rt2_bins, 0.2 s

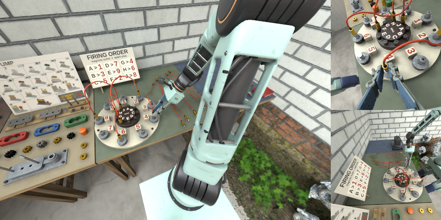R 394 -5 92, 10 60 -79, 98 -18 -1, 16. Base. Camera -8 105 590, 60 -25 -76, -38 -92 0

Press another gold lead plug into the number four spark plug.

0 128 128 126 128 128 128 255 128 128 128
